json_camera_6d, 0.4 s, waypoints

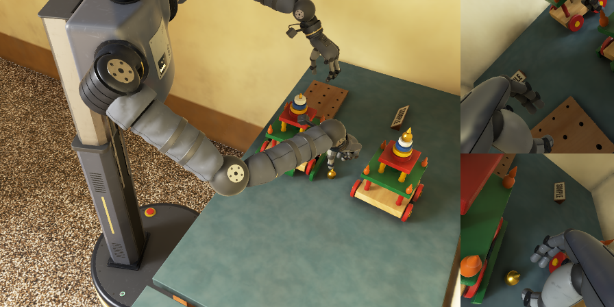R 319 22 1410, -1 70 71, 68 -52 52, 39, tips 15 20 124, 23 74 125, 6 74 125, -10 40 66, -21 39 60. L 311 -269 1595, 0 70 71, -79 -43 43, 40, tips 15 -19 124, 24 -74 125, 7 -74 125, -10 -40 66, -22 -39 59. Base. Camera 1101, 0 -70 -71
{"right": {"position": [0.319, 0.022, 1.410], "rotation": [-0.735, -0.488, 0.471, 0.678, -0.523, 0.517], "gripper": 0.039, "thumb": [0.015, 0.020, 0.124], "index": [0.023, 0.074, 0.125], "middle": [0.006, 0.074, 0.125], "ring": [-0.010, 0.040, 0.066], "little": [-0.021, 0.039, 0.060]}, "left": {"position": [0.311, -0.269, 1.595], "rotation": [-0.609, 0.567, -0.555, -0.793, -0.434, 0.427], "gripper": 0.040, "thumb": [0.015, -0.019, 0.124], "index": [0.024, -0.074, 0.125], "middle": [0.007, -0.074, 0.125], "ring": [-0.010, -0.040, 0.066], "little": [-0.022, -0.039, 0.059]}, "base": [0.000, 0.000, 0.000]}

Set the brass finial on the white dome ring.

{"right": {"position": [0.321, 0.025, 1.425], "rotation": [-0.792, -0.435, 0.429, 0.611, -0.567, 0.553], "gripper": 0.040, "thumb": [0.015, 0.020, 0.124], "index": [0.023, 0.074, 0.125], "middle": [0.006, 0.074, 0.125], "ring": [-0.010, 0.040, 0.066], "little": [-0.021, 0.039, 0.059]}, "left": {"position": [0.310, -0.268, 1.595], "rotation": [-0.608, 0.568, -0.554, -0.794, -0.434, 0.426], "gripper": 0.039, "thumb": [0.015, -0.019, 0.124], "index": [0.024, -0.074, 0.125], "middle": [0.007, -0.074, 0.125], "ring": [-0.010, -0.041, 0.066], "little": [-0.021, -0.039, 0.059]}, "base": [0.000, 0.000, 0.000]}
